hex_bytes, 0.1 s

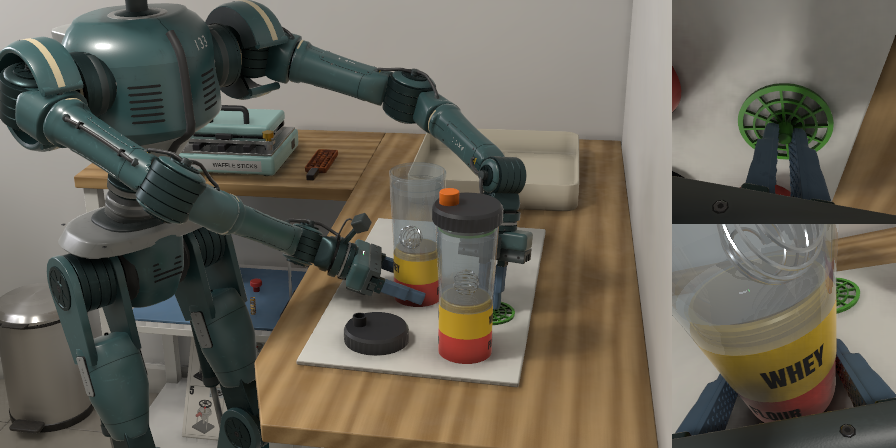R 115 769 1601, 93 38 -5, -5 0 -100, 77. L 231 767 1532, -11 97 -22, 91 0 -42, 12. Base. Camera 799, -1 38 93, 100 3 0

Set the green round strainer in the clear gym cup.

8008008008008008005617D8800766800800800FFB800800800
